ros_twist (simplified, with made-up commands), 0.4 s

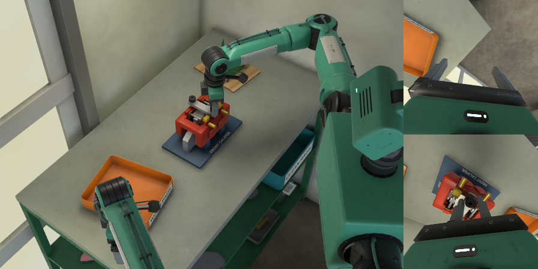R 438 -493 171, 0 -1 -100, -17 99 -1, 33. L 653 45 202, 0 0 -100, 0 100 0, 110. Base. Camera 403 741 1415, 4 -67 -74, -100 -6 0

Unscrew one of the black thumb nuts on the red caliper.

right_twist: {linear: {x: 0.002, y: 0.000, z: -0.001}, angular: {x: 0.00, y: -0.03, z: -2.08}}
right_gripper: {position: 0.033}
left_twist: {linear: {x: 0.000, y: 0.000, z: 0.000}, angular: {x: 0.00, y: 0.00, z: 0.00}}
left_gripper: {position: 0.110}
cmd_vel: {linear: {x: 0.000, y: 0.000}, angular: {z: 0.000}}
